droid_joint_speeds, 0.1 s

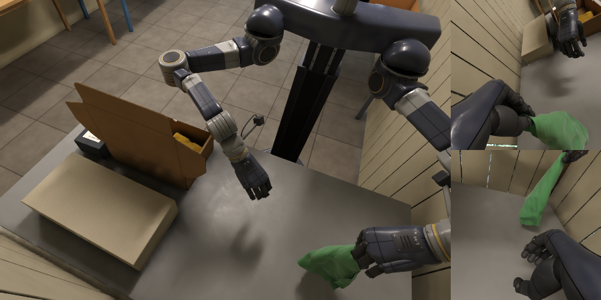R joints 46 83 -89 97 102 -53 -8, 465 -54 950, -17 17 -97, 54 84 5, 35, tips 15 22 124, 21 72 125, 4 72 125, -12 73 122, -27 75 109. L joints 33 93 -58 48 101 -92 -50, 613 203 1104, 1 -2 -100, -35 94 -2, 0, tips 14 -43 124, 22 -50 126, 3 -47 125, -12 -47 122, -28 -49 109. Torso joints 550. Base. Camera 858 -24 1642, -55 -21 -81, -40 92 4

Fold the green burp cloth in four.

[-0.07, -0.01, -0.05, 0.00, -0.16, -0.03, -0.40, 0.62, 0.000, 0.000, 0.000, 0.000, 0.000, 0.000, 0.000, 0.000, 0.000, 0.000, 0.000, 0.000, 0.000, 0.000, 0.000, -0.20, 0.06, 0.04, -0.39, 0.05, -0.29, -0.67, 1.00, 0.000, 0.000, 0.000, 0.000, 0.000, 0.000, 0.000, 0.000, 0.000, 0.000, 0.000, 0.000, 0.000, 0.000, 0.000, 0.000, 0.000, 0.000, 0.00]
